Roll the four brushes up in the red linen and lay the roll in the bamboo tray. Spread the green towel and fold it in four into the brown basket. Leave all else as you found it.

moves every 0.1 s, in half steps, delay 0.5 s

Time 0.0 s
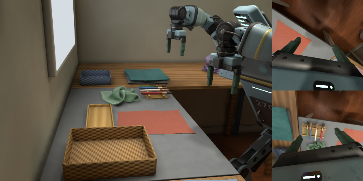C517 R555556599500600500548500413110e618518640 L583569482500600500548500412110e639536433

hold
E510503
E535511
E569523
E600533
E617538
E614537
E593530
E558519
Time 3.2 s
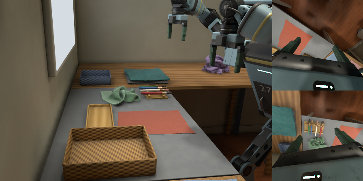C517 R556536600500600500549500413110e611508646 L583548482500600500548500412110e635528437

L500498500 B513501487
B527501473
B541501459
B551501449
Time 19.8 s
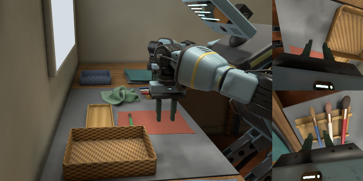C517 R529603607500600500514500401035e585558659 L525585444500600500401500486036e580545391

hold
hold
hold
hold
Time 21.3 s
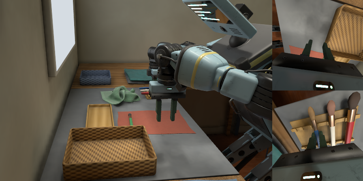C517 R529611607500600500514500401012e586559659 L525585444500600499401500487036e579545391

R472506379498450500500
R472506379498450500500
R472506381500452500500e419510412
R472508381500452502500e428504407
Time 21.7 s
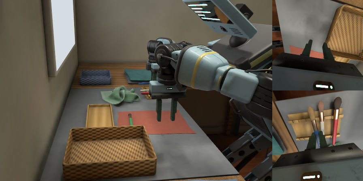C517 R526601597500600500529500404013e575560654 L526585444500600499401500486036e579545391

R472506381498450502500e435502400
R472506379498450500500e443482401
R472506381500452500500e450478394
R472504383500452502500e460488392
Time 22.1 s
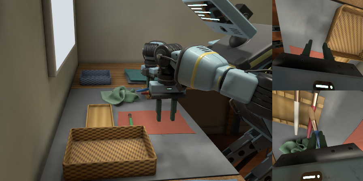C517 R520602571501600500562500421012e554564638 L525585444500600499401500487036e579545391

R472506381498450502500e469496389
R472506381498450500500e477494386
R472510381500452500500
R471512387500454502500
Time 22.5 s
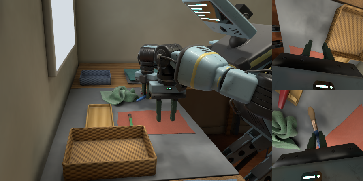C517 R514603545501600500586499449012e539563616 L525585444500600499401500487036e579545391

R480524423500468502500
R489534460498482502500
R494542487
R496540497
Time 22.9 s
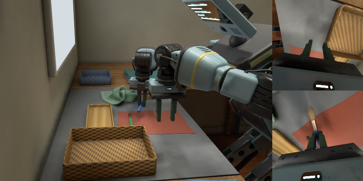C517 R508604520501600501599499484012e532561591 L525585444500600499401500487036e579545391

R500526500
hold
hold
hold
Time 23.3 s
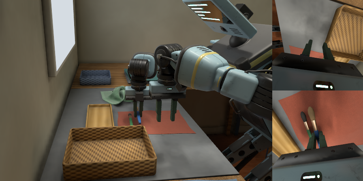C517 R503610502500600500599500510012e532564572 L525585444500600499401500487036e579545391

R500502500500500500510
hold
hold
hold
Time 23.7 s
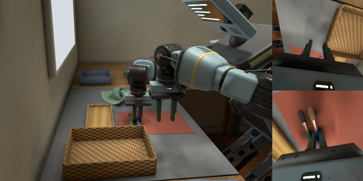C517 R503614502500600500600500510012e532565573 L525585444500600499401500487036e579545391

R501484504
R503452508500504498500
R508440531500516500514e494468529
R519458571500532500500e496480576
R526480603500546500500e502498607
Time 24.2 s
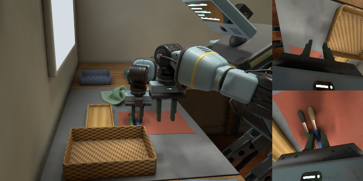C517 R503614502500600500600500510021e532565573 L525585444500600499401500487036e579545391

R529490613500552500500e509506610
R533494612500552498500e519506612
R533494612500552498500e527504611
R531494613500552498500
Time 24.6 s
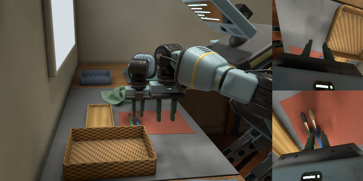C517 R504607504500600500600500505028e531561576 L525585443500600500401500486036e579545391

R531496613500552498500
R531494613500554498500
R533496613502554498500
R531494611502552500500e566490596
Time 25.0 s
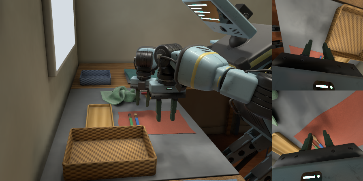C517 R510603527500600500595500470036e533562599 L525585444500600500401500487036e580545391

R531494611500550500500e574486591
R531494611500550498500e585488590
R531494613500552498500
R530500607500550500500
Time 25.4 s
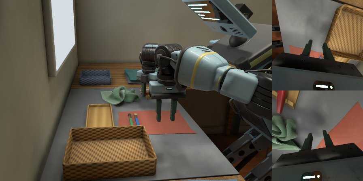C517 R518602554500600500573500431036e546562628 L525585444500600500401500487036e580545391

R527512597500544500500
R519516569502532498500
R508510533
hold
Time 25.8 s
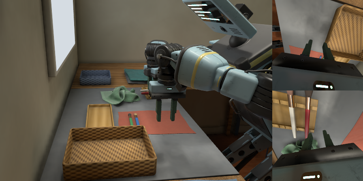C517 R525601579500600500541500409036e564560647 L525585444500600500401500487036e579545391

R500500498500500500500
hold
hold
R498514498
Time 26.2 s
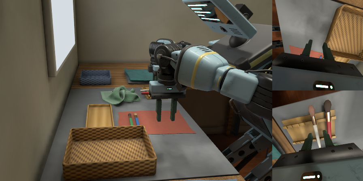C517 R530603596500600500515500401036e577559655 L525585444500600499401500487036e579545391

R499530496
R501538496
R503534496500500502472
R502520498
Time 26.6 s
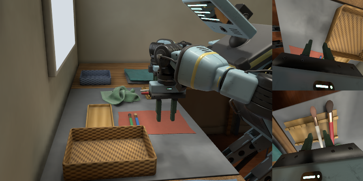C517 R530603596500600500514500401036e578559656 L525585444500600499401500486036e579545391

R500508500
hold
hold
hold
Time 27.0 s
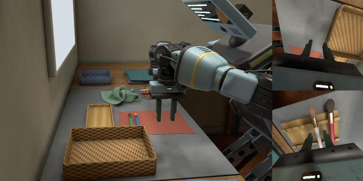C517 R530608596501600500514500401036e578560655 L525585444500600499401500487036e579545391

R500494500
R500464498
R497436490500494500500
R489446450500476500500e449490473
R480476408500458500500e414500448
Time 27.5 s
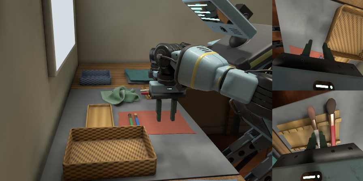C517 R530611595500600500514500401013e578561656 L525585444500600499401500487036e579545391

R473496385500448498500e399510430
R472504381500444500500e400514416
R474506379500442502500e409512409
R476508380500442500500e418510404
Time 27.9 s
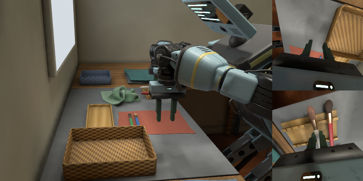C517 R530604595499600500515500401013e577559655 L525585444500600499401500487036e579545391

R474508379500444500500e427506399
R472508379500444500500
R472506379498444502500
R474506381498444502500
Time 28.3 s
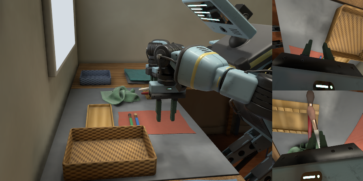C517 R525601572500600500549500413013e557560641 L525585444500600499401500486036e579545391

R474506381500444502500
R474506381500444500500
R474508381498444500500e483492387
R475514388498448502500e492490394
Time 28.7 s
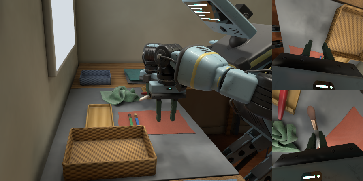C517 R519602546500600501581500442013e540562618 L525585444500600499401500487036e579545391

R483524421500464502500
R490536458500480502500
R494542487
R496540499
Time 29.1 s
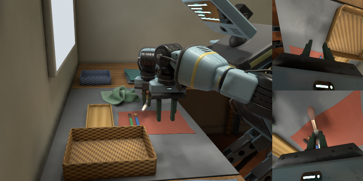C517 R513604517501600501599499486013e531562587 L525585444500600499401500487036e579545391

R500524502
R500508500
hold
hold
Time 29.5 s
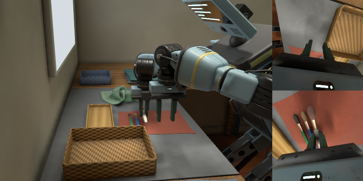C517 R510609503500600501600500509013e531562576 L525585443500600499401500487036e579545391

R500500500500500500510
R500500500500500500508
hold
hold
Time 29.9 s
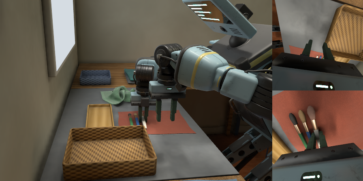C517 R509614502499600500600501509013e532566576 L525585444500600499401500487036e579545391

R502482502
R501450506500502500500
R508440531500516500515
R519458571500538500500
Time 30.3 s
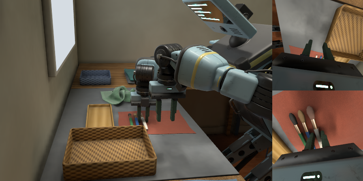C517 R509614502499600500600501509021e532566576 L525585444500600499401500487036e579545391

R525480598500554498500e505496600
R528490609500560498500e512500607
R530494609500560498500e521504612
R531496611500560498500e529506611
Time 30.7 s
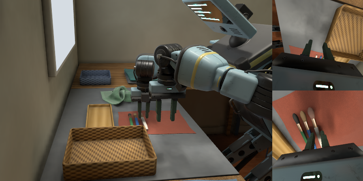C517 R509607504499600500600501508021e531563576 L525585444500600499401500487036e579545391

R531494611500560498500e538502610
R529494611500560500500
R529494611500560498500
R531494611500560498500
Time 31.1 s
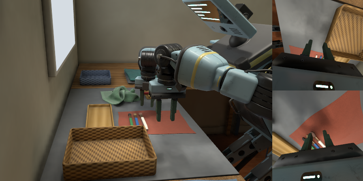C517 R515603524500600500595500469036e532562595 L525585444500600500401500487036e579545391

R529494611502562498500
R530494609502560498500
R528502605500556498500e582486582
R526512594500550500500
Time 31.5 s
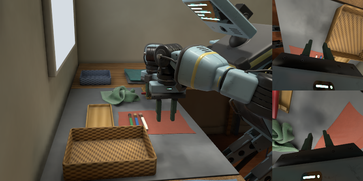C517 R522602548499600500572500431036e540562618 L525585444500600500401500487036e580545391

R519514567500536500500
R508510531500518500500
hold
hold
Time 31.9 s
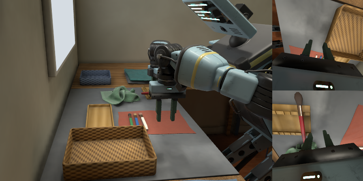C517 R528600572500600500534500406036e555562639 L525585444500600500401500487036e580545391

hold
R500514500
R500530500
R502538500502500498500
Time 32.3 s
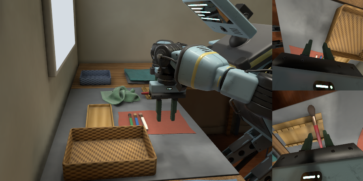C517 R532603583500600499513499401036e569560650 L525585444500600499401500486036e580545391

R502536500502500498472
R500522500
hold
hold
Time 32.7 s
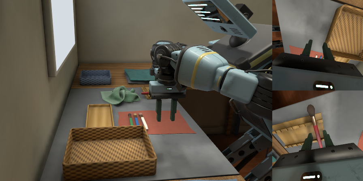C517 R532605583500600500513500401036e568561650 L525585444500600499401500487036e579545391

R500494500
R498464498500498502500
R497436490500494502500
R491446450500472500500
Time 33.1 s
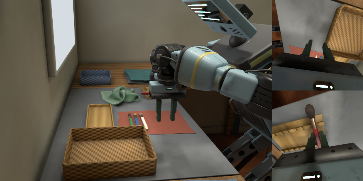C517 R532611583501600501513501401014e569563650 L525585444500600499401500487036e579545391

R482476409500450498500e418498434
R477498384500438498500e405504410
R476506378500434500500e412508403
R478508380498434500500e423510397
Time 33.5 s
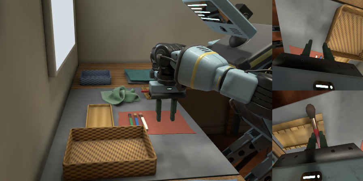C517 R532606583500600501514501401013e568562650 L525585444500600499401500487036e579545391

R478508380498434500500e434508394
R478510380500434502500e443508387
R476508380500434502500e453502389
R476508380498434500500e463498388
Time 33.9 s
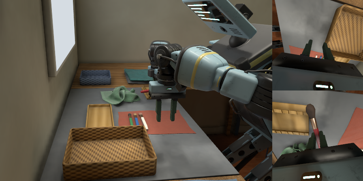C517 R527601560501600501555500416013e549562632 L525585444500600499401500486036e579545391

R478510380498436500500e472498383
R478512380498436502500e481498384
R477516386498438502500e491498392
R483524421498456502500
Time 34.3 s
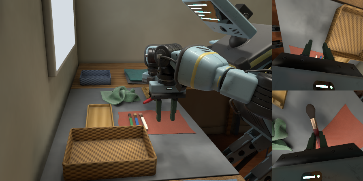C517 R523603537500600501585500447013e538563614 L525585444500600499401500487036e579545391

R491534460500476500500
R496542487
R498540498
R500526500
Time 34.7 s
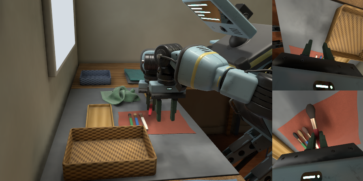C517 R518605511501600501600499494013e532563589 L525585444500600499401500486036e579545391

hold
hold
hold
R500502500500500500510
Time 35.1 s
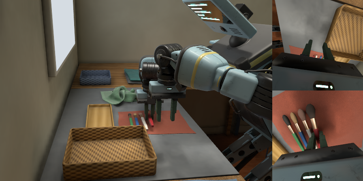C517 R516613503501600501600499510013e531565577 L525585444500600499401500487036e579545391

R500502500500500500508
hold
R498502502500500500497
R500502502500500500490
hold
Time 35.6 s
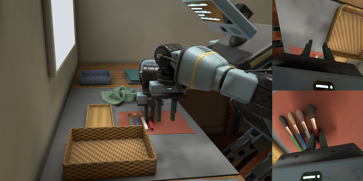C517 R516614503500600501600499510013e532567577 L525585444500600499401500487036e579545391

R500502500500500500507
hold
hold
hold
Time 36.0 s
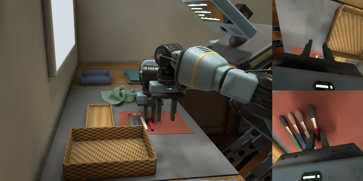C517 R516615503500600501599500510014e532567577 L525585444500600499401500486036e579545391

L495502503
R500492500 L477508521
R500480500 L454516542502502500500
R498474502 L443520551500504500500
R500474502 L440520552500504500500
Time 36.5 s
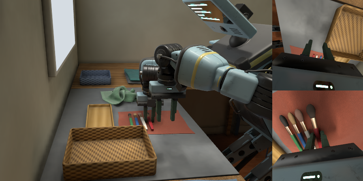C517 R516615503500600501599500510021e532567577 L525585444500600499401500486036e579545391

R500474500 L440518552
R498474502500500500505 L443518551500502502490
R480478513 L445524547500502502500
R460484529 L450528544
